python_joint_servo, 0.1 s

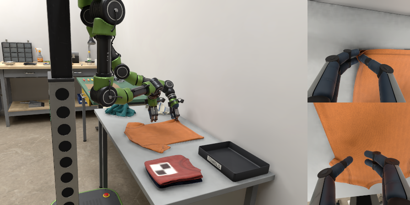R joints -20 -9 107 35 -77 111, 408 -42 882, 7 -1 -100, -8 -100 0, 27, tips 0 -23 145, 12 21 146, -12 21 147. L joints -9 25 53 46 -67 81, 630 49 826, 17 -7 -98, 0 -100 7, 0, tips 0 7 143, 12 -7 145, -12 -7 145. Torso joints 733. Base. Camera -171 -1310 1372, 40 88 -27, 91 -40 5
right.servo_j([-0.349, -0.159, 1.859, 0.609, -1.347, 1.946])
right.gripper.move(0.027)
right.move_thumb(0.000, -0.023, 0.145)
right.move_index(0.012, 0.021, 0.146)
right.move_middle(-0.012, 0.021, 0.147)
left.servo_j([-0.166, 0.429, 0.931, 0.805, -1.173, 1.422])
left.gripper.move(0.000)
left.move_thumb(0.000, 0.007, 0.143)
left.move_index(0.012, -0.007, 0.145)
left.move_middle(-0.012, -0.007, 0.145)
torso.move(0.733)
base.move(0.000, 0.000, 0.000)

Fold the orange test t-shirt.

right.servo_j([-0.517, -0.185, 1.854, 0.558, -1.226, 2.114])
right.move_thumb(0.000, -0.023, 0.146)
right.move_middle(-0.012, 0.021, 0.146)
left.servo_j([-0.165, 0.430, 0.929, 0.805, -1.173, 1.421])
left.move_thumb(0.000, 0.003, 0.141)
left.move_index(0.012, -0.003, 0.143)
left.move_middle(-0.012, -0.002, 0.144)
